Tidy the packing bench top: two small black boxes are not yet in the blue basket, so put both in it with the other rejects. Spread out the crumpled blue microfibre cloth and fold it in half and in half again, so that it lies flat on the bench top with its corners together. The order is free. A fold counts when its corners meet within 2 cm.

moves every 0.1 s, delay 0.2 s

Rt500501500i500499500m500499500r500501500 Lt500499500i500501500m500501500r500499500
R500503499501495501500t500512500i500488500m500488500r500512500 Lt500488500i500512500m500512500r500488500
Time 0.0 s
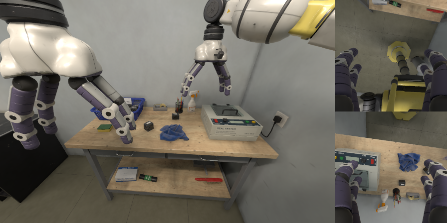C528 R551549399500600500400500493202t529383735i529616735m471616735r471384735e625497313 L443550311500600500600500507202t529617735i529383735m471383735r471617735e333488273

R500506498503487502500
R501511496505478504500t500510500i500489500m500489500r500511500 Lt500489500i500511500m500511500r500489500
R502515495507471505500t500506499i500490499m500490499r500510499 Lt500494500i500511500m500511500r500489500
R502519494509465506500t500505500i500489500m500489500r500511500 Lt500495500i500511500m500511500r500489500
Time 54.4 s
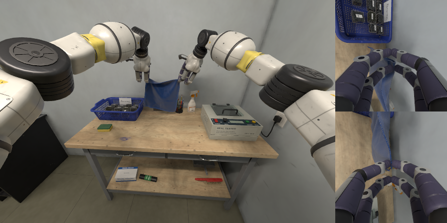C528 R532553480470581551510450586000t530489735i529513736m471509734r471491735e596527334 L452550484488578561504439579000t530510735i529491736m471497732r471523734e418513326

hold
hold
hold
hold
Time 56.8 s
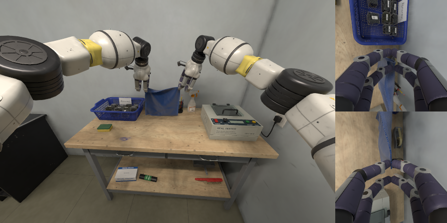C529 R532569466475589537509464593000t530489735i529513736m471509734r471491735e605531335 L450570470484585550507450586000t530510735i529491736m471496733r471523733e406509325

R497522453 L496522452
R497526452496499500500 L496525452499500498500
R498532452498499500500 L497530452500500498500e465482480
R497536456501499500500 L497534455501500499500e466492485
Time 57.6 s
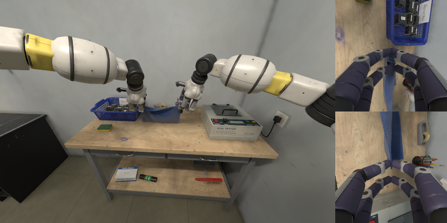C528 R530593430478589540508461592000t530489735i529513736m471509734r471491735e639539327 L447593434485581557506443582000t530510735i529491736m471497732r471523733e375496310

R497544462506499500500 L497540463504500499500
R497544462505499500500e521514491 L497540463504500500500e479519503
R498540463504499499500 L499537464504500500500e479526507
R497534468503498499500 L497533469502500500500e485521506
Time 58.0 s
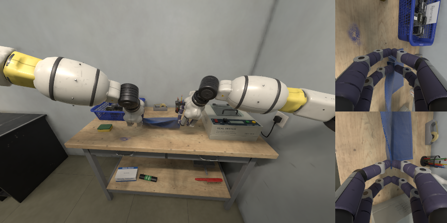C528 R528613413478583552508449585000t530489735i529513736m471509734r471491735e654547321 L445612416487574566506434575000t530510735i529491736m471497732r471523734e361502309

R498527473501499500500 L497527474501500500500e493511504
R500523475 L499523476e497507503
R499520477 L499521477e499506503
R498517481 L498519482e500505503
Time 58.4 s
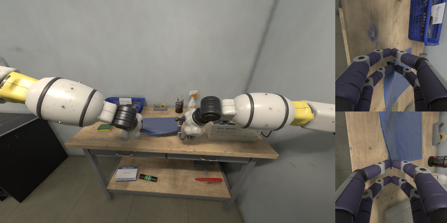C528 R527624401478580556507444583000t530489735i529513736m471509734r471491735e658551320 L445622404487571569506431572000t530510735i529491736m471497732r471523734e357508311

R499511487 L499513488
R500505494 L500505494
hold
hold
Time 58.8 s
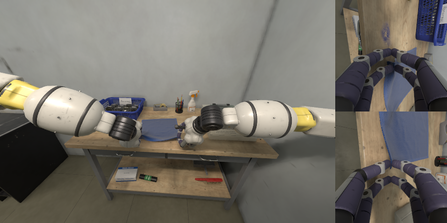C528 R527630394478581555507445583000t530489735i529513736m471509734r471491735e659554319 L444629397487571569506431572000t530510735i529491736m471497732r471523734e356511312

hold
L500499500
R500499500t499522489i500467483m500470484r500530484 L500499500t500478489i500533482m500524487r500471488
R500499500t499505495i500487492m500491493r500509493 L500499500t500496495i500511491m500504495r500487494
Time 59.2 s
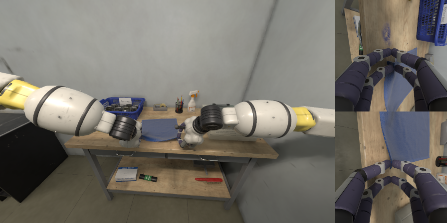C528 R527631394478581554507446584000t530489735i529513736m471509734r471491735e659554319 L444629397487572568506432573000t530510735i529491736m471497732r471523734e357511312

R500499500t499483499i500513498m500517499r500483499 Lt500512498i500483497m500477501r500506499
R500498500t500478499i500525499m500524500r500476500 L500498500t500522500i500472499m500466502r500515501
Rt500472501i500529501m500527502r500474502 Lt500519501m500465503r500519502
R500498500t500485501i500518502 L500498500t500518501i500483502m500480502r500513502
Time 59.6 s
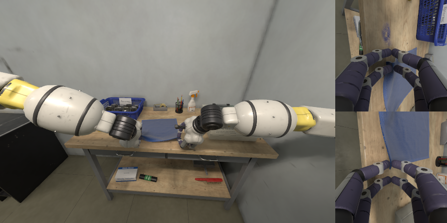C528 R527630394478581554507446584020t529476734i529521733m471520733r471479733e659554319 L444629397487572568506432573015t530520733i529480733m471480733r471526733e356510312

R501495499t500495501i500505501r500492501 L500495499m500494500r500504500
R501487498t500501500i500499500r500493501 L500488498i500498500
R499474502498500500500 L501477500497500499500m500501500r500499500e496487489
R494460512493499500500r500499500 L503463508491500497500e492482484
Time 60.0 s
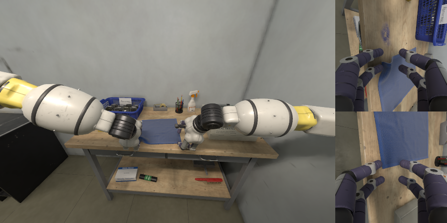C528 R527627394478581554507446584051t529462735i529538735m471538735r471463735e660553318 L444626397487572568506432573049t530538734i529463734m471461734r471538734e356509311

R489462524487499499500 L504462519485501494500e486496489
R484476534484499500500 L505477531479502492500e485521505
R481491539483499500500 L504492540476502490500e494533517
R482496541483499500500 L504497543477502489500
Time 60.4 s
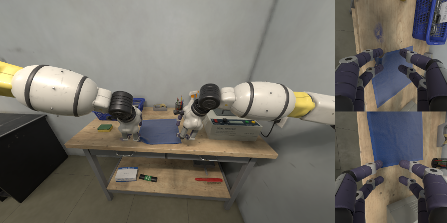C528 R523614402477589540505460592050t529462734i529538735m471538735r471462735e651545323 L446613403492585553503447585050t529538734i529463734m471462734r471538734e352508309

R484496535486499500500 L504496537481502490500
R484494533488500501500 L503495532483502491500
R485496533489500500500 L504498532484502492500
R486498531490500500500 L503501531486501493500
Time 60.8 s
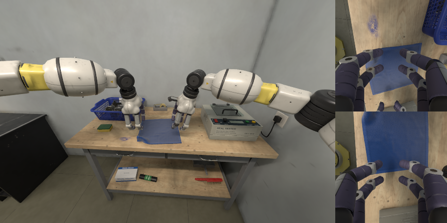C528 R516611416476596515503486599050t529462734i529538735m471538735r471462735e629546333 L449611417507598520501480598050t530538734i529463734m471462734r471537734e359522319

R488498527492501500500 L503501527488501494500
R492498518496501499500 L503500518493501496500
R496500509 L502501508498500498500
R499500502503501499500
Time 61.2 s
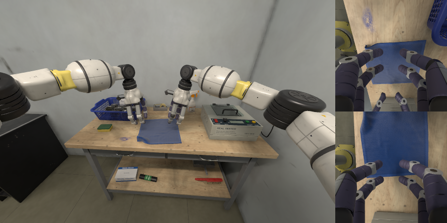C529 R511610426475597498502503600050t529462734i529538735m471538735r471462735e607548339 L451611427517599498503502600050t530538734i529462734m471462734r471537734e374532329

hold
hold
hold
hold
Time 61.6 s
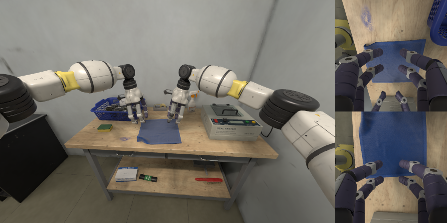C528 R510610427476597500502501600050t529462734i529538735m471538735r471462735e607548339 L451611428517599499502500600050t530538734i529463734m471462734r471537734e373532329

R501501500 L500500500
hold
hold
hold
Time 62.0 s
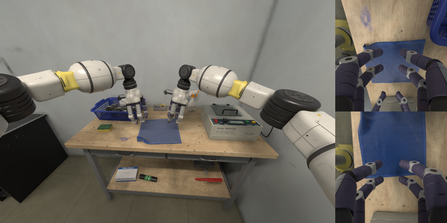C528 R511611427476597501503500600050t529462734i529538735m471538735r471462735e608548339 L451611428517599500502500600050t530538734i529463734m471462734r471537734e373532329

hold
R502509504500498500500 L503509500500498499500
R504520509500496500500 L506520500500496497500
R506533513500494500500 L507533500500494496500
R506539514500494500500 L507538500501493495500
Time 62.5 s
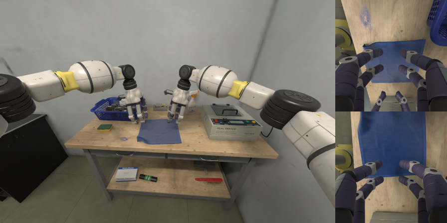C528 R511613428476597500501500600050t529462734i529538735m471538735r471462735e607550340 L452614428518598500500500600050t529538734i529463734m471462734r471537734e372534329

R504534509500496500500 L505533499501495496500e488514500
R502526503 L502525499e493509500
R500518500 L500518500
R500514499 L499513500
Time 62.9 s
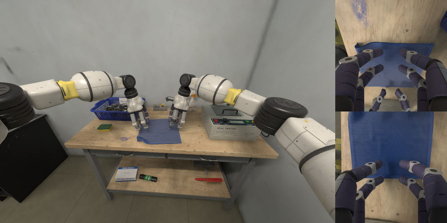C528 R513627432475597497493501600050t529462734i529538735m471538735r471462735e605558340 L455628427523597502492500600050t530538734i529463734m471462734r471537734e368540329

R500508500 L499508500
hold
R500500500
hold
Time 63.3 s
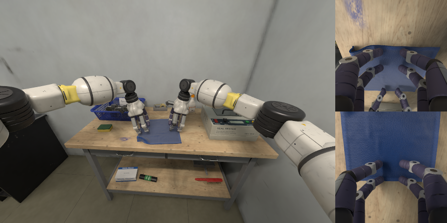C528 R513632432476597498493500600050t529462734i529538735m471538734r471462735e606560341 L455632427523597502492500600050t529538734i529463734m471462734r471537734e368542329

hold
hold
R500501500
R500502500r500501500 L500502500t500500501i500499501
R499503500m500499500 L500503500
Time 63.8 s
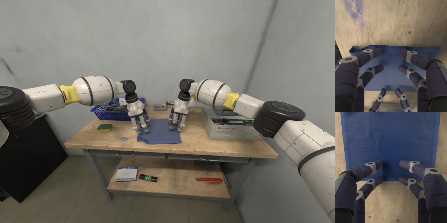C528 R513632432476597498493500600050t529462734i529538735m471538734r471462734e606560341 L454632428523597502492500600050t529538734i529463734m471462734r471537734e368542330

hold
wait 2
Rt500505500i500495500m500495500r500505500 Lt500494499i500505500m500504500r500496500
hold
Ri500495500 L501504500t500494500m500504500r500496500
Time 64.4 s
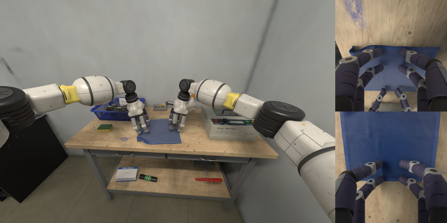C528 R513632432476597498493500600049t529463734i529537735m471537734r471463734e605560341 L454632428523597502492500600049t529537735i529463735m471462734r471537734e368542330

Rt500504500i500495500m500496500r500505500 Lt500495500i500505500m500504500r500496500
Rt500504500i500495500m500496500 Lt500496500m500504500r500496500
Rt500504500i500495500m500496500r500504500 Lt500495500i500504500m500504500r500496500
Rt500504500i500495500m500496500r500504500 Lt500495500i500504500m500504500r500496500
